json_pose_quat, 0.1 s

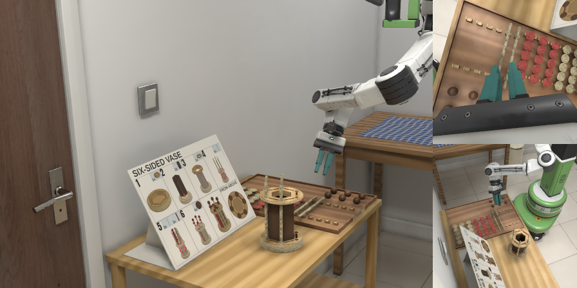R 633 270 132, 8 53 -84, 89 33 30, 17. Base. Camera -40 2018 774, 50 -82 -28, -86 -51 -3
{"arm": {"position": [0.633, 0.270, 0.132], "rotation": [0.114, -0.516, -0.809, -0.257], "gripper": 0.017}, "base": [0.000, 0.000, 0.000]}

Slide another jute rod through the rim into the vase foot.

{"arm": {"position": [0.632, 0.245, 0.117], "rotation": [0.153, -0.571, -0.765, -0.257]}}
